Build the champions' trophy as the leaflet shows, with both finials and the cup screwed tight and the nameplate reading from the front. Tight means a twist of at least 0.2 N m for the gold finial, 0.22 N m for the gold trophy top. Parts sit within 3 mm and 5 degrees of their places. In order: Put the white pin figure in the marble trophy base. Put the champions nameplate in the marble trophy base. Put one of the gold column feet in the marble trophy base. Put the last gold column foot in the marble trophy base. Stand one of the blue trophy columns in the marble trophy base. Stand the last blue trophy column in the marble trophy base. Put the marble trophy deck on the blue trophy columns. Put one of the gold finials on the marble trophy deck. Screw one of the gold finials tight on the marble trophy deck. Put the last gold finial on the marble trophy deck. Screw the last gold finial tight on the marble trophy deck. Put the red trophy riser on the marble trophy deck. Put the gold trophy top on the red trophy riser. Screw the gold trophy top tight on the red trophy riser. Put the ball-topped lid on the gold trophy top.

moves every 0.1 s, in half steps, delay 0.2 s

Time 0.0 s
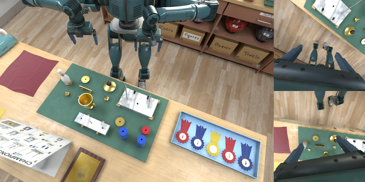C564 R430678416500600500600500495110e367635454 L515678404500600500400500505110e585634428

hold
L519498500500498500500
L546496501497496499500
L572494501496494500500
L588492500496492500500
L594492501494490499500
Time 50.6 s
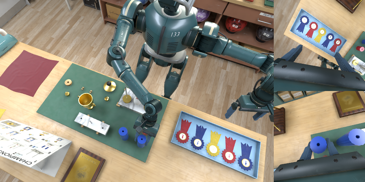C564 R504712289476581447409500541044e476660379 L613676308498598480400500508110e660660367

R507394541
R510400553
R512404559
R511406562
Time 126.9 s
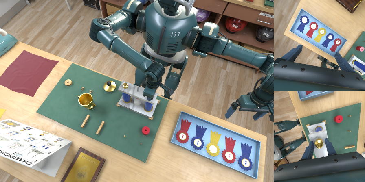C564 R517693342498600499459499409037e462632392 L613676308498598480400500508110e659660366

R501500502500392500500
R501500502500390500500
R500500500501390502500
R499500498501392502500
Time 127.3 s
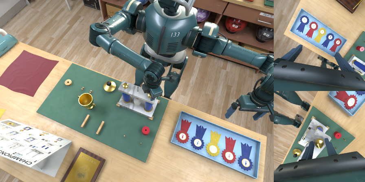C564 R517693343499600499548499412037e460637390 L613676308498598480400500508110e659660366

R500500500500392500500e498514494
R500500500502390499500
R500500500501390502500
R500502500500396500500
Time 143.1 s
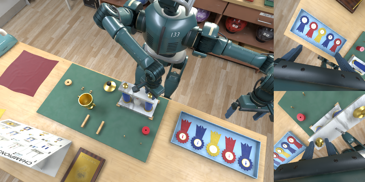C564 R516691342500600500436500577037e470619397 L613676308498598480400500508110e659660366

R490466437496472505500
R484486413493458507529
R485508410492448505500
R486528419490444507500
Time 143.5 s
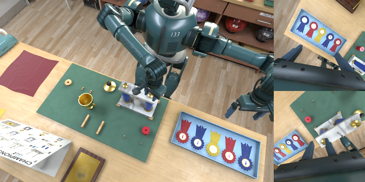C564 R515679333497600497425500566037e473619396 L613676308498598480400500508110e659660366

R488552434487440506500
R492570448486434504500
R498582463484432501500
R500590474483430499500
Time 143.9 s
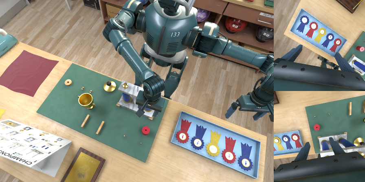C564 R511687317495599489404499529066e478629388 L613676308498598480400500508110e659660366

R501592483484430498500
R502594484484434498500
R502596484486438497500
R503594486490446495500e477558491
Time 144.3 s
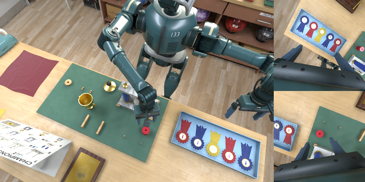C564 R511706311504597478403499477066e470639385 L613676308498598480400500508110e659660366

R502580489492460495500e486554493
R502560492495472496500e491546494
R501534497
R499510498
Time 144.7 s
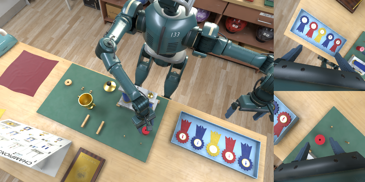C564 R511723309515596475416499446066e465652383 L613676308498598480400500508110e659660366

R500500500498500501500
hold
R500500500500500500500
R500504500
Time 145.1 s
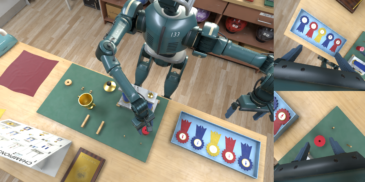C564 R512728308517595475419499441066e465655383 L613676308498598480400500508110e659660366

R500526500
R498550501502500499500
R500556500
R500546500
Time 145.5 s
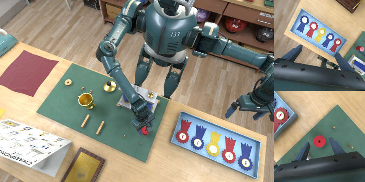C564 R511731308517595475419499441066e465656383 L613676308498598480400500508110e659660366

R500526500
hold
hold
R500500500500500500460
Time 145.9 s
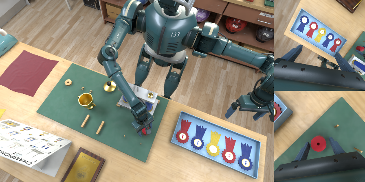C564 R511740308517595476419500441066e466662382 L613676308498598480400500508110e659660366

R500500500500500500460
R500500500500500500460
R500500500500500500460
R500500500500500500460
R500500500500502500490
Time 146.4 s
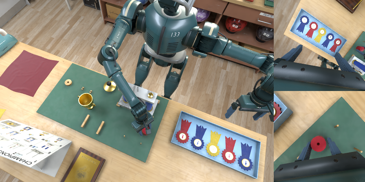C564 R511740308517595476419500441053e466662382 L613676308498598480400500508110e659660366

R500500500500500500490
R500500500500500500490
hold
hold
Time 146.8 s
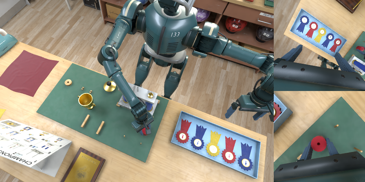C564 R511740308517595475419500441043e466662382 L613676308498598480400500508110e659660366

hold
hold
R498468501
R499434503
R498408508
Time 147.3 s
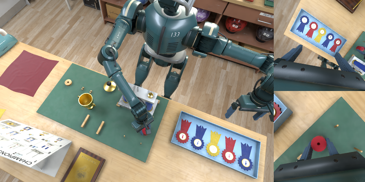C564 R511739308517595476419500441043e466662382 L613676308498598480400500508110e659660366

R497398514
R494390516
R496390519
R494390520
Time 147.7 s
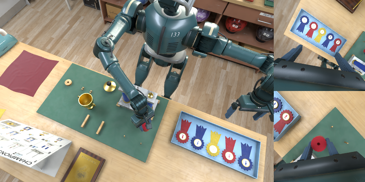C564 R511719310517595475419499442043e462652384 L613676308498598480400500508110e659660366

R494392520500500500500e491440527
R494392523
R492396529
R488410541
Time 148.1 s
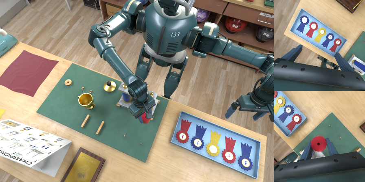C564 R510698314517595475419499442043e459639390 L613676308498598480400500508110e659660366

R484426553
R480448565
R478464576
R476482587
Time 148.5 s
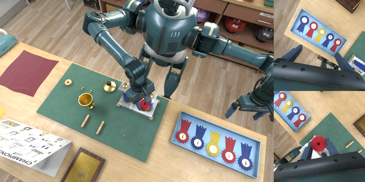C564 R507676325518595474419499442043e455628397 L613676308498598480400500508110e659660366

R473494594e444480567
R477504582
R483510561
R492514532
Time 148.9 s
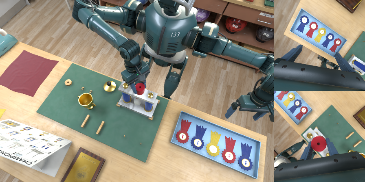C564 R502673344518595474419499442043e444623411 L613676308498598480400500508110e659660366

R497512509
R500508500
hold
hold
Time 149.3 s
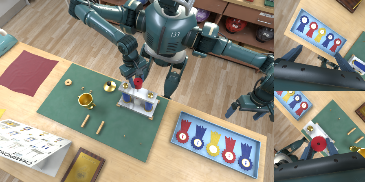C564 R501675350518595475419500442043e439623416 L613676308498598480400500508110e659660366

hold
R500508500499498498500
R500514500
R500516500
R500514500
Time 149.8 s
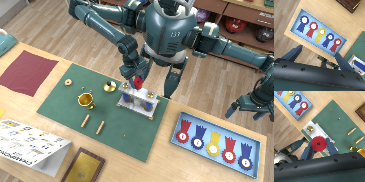C564 R501675350518595475419500442043e438624416 L613676308498598480400500508110e659660366

R500514500
R500514500
R500514500
R500512500
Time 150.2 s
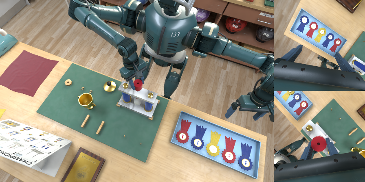C564 R501679350519595475419500441043e438625416 L613676308498598480400500508110e659660366

R500508500
hold
hold
hold
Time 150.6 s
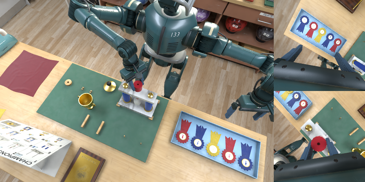C564 R501682350519595475419500441043e437626415 L613676308498598480400500508110e659660366

R500520500
R500540500
R500542500
R500532500
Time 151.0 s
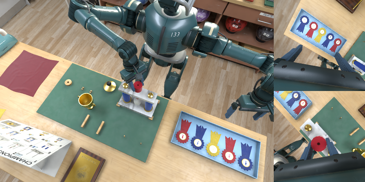C564 R501685350519595475419500441043e437626415 L613676308498598480400500508110e659660366

R500520500
R500508500498500501511
hold
hold
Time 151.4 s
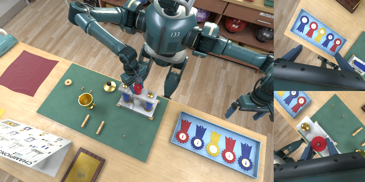C564 R501690350519595474419500441043e436629414 L613676308498598480400500508110e659660366

hold
R500500500
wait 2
R500472500e505484508
R498444501
R495438503
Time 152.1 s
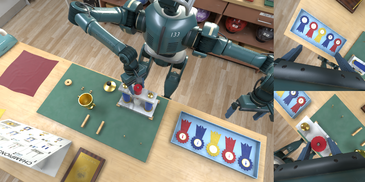C564 R501691350518595474419499441054e437629414 L613676308498598480400500508110e659660366

R483452506502498499500
R455478512504486502500
R429504520505474504540
R415524527506462506540
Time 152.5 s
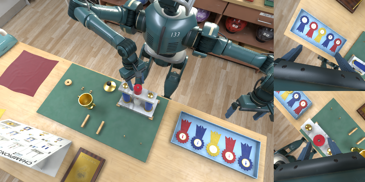C564 R499680350519595474420500441054e437625417 L613676308498598480400500508110e659660366

R411538529505452508540e455544534
R411542524508446512536e465538527
R413542520508442512500e473536520
R412540512506440513500e478534514
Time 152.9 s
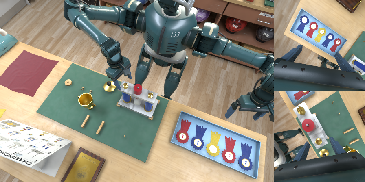C564 R482683356520596483438499421074e427633425 L613676308498598480400500508110e659660366

R411542503504440514500e485530507
R412542493503440515500
R414540484500440514500
R414540474497440514500
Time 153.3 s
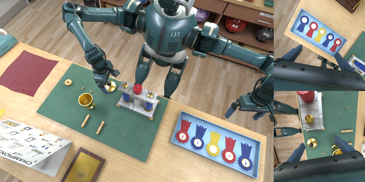C564 R463692359516599496478500402101e422641428 L613676308498598480400500508110e659660366

R414540467497444514500
R415540464497448514500
R419540464498454511500
R433534470495466508500
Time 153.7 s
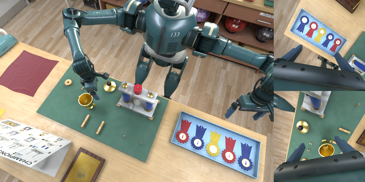C564 R444701355506600501522499402101e421647426 L613676308498598480400500508110e659660366

R449524476496478505500
R472512487498490504500e503500493
R492504495
hold
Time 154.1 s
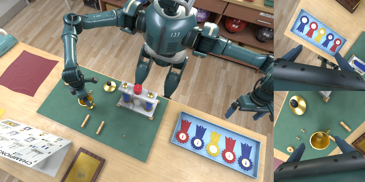C564 R429708349501600500546500411101e421651423 L613676308498598480400500508110e659660366

hold
R499520498500502500500
R499540498500504500500
R500546500
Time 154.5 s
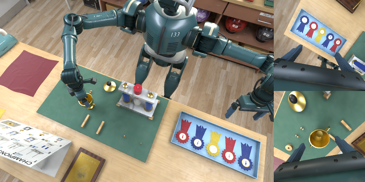C564 R428709348500600500547500412101e422650422 L613676308498598480400500508110e659660366

R500534500
R500520500
hold
hold
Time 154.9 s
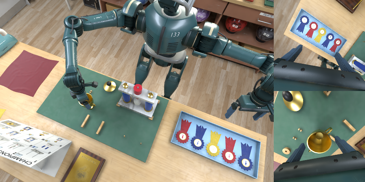C564 R428717348500600500546500411101e421654422 L613676308498598480400500508110e659660366

R501498502500500500460
R500498500500500500460
R500500500500500500460
R500500500500500500460
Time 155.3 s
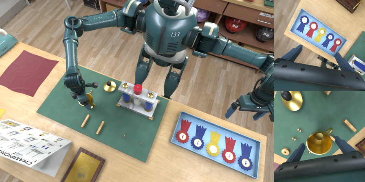C564 R428718348500600500546500411099e421654422 L613676308498598480400500508110e659660366

R500500500500500500460
R500500500500500500490
R500500500500500500490
R500500500500500500490
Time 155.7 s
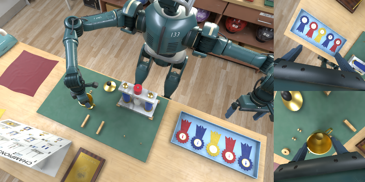C564 R428718348500600500546500411076e421654422 L613676308498598480400500508110e659660366

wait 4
R503468501
R508436502
R524410501500496500500
R542402502500490500500e514454496
R553400501500486500500e519450492
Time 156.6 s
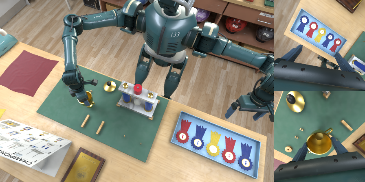C564 R429712348500600500546500411076e421652422 L613676308498598480400500508110e659660366

R559402502500486500500
R559406502500484500500
R562406503500482500500
R562408503500480500500
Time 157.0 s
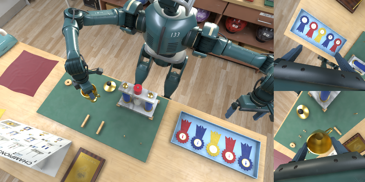C564 R441688348499600500555500416076e425642421 L613676308498598480400500508110e659660366

R563408502500480500500
R566412503500480500500e537454481
R569418503500480500500e542454480
R579428504500480500500e548452483
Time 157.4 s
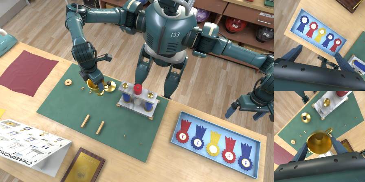C564 R454668349499600500566500425076e431633417 L613676308498598480400500508110e659660366

R588444503500480500500e552450485
R596460505500482500500e552460481
R603474505500484500500e550474477
R606486505500484500500e549482473
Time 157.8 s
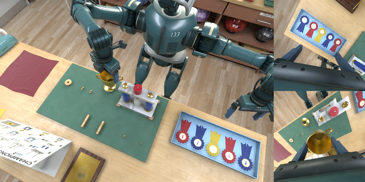C564 R472654349499600500577500436076e441623414 L613676308498598480400500508110e659660366

R603494505500486500500e549484473
R586504504500490500500e541490478
R563510502499494498500e530496483
R534510502e513500491
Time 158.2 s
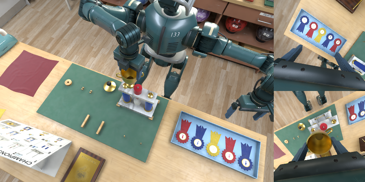C564 R494651350499600500583501445076e452618408 L613676308498598480400500508110e659660366

R510510501e502502496
hold
R497502499
hold
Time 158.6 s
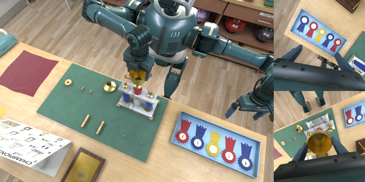C564 R501654350499600499584500446076e456618406 L613676308498598480400500508110e659660366

hold
R500504500
R499510498502498499500
R499514498
R500514500
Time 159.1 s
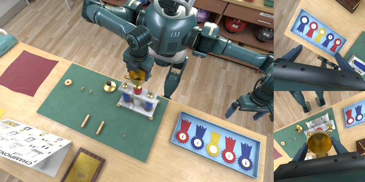C564 R501655349500600499585500447076e455618406 L613676308498598480400500508110e659660366

R500512500
R500512500
hold
hold
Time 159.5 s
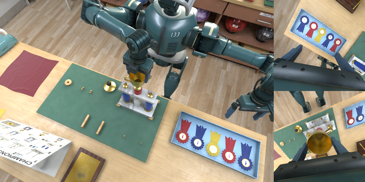C564 R501658349500600500585500447076e454620405 L613676308498598480400500508110e659660366

hold
R499502498501524502500
R499502498501550502500
R497502499501576502500e510480512
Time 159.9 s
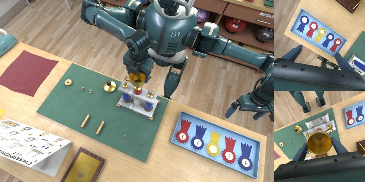C564 R501658349500600500584500446076e454620405 L613676308498598480400500508110e659660366

R497502499501596502500
R497502499501606502500
R497502499501608502500e520472516
R497502499501610502500
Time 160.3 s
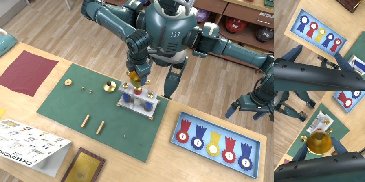C564 R501658349500600499547499412076e455616407 L613676308498598480400500508110e659660366

R497502499501608502500
R497502499503608501500e524474515
R499502498503608501500
R499502498503610501500
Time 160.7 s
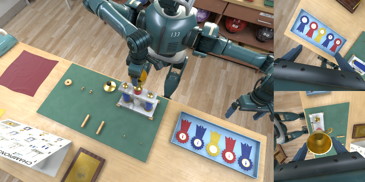C564 R501658350500600499468499405076e459611411 L613676308498598480400500508110e659660366

R499502498501610502500
R499502498500608500500e531476518
R497502499500608500500
R497502499500608500500e518488510
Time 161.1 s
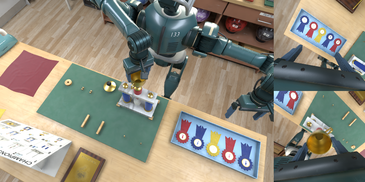C564 R501658350499600500406500467076e464606414 L613676308498598480400500508110e659660366

R497502499501608502500e503498501
R497502499501608502500e499502498
R497502499501608502500e502500499
R497502499501608502500e503498501
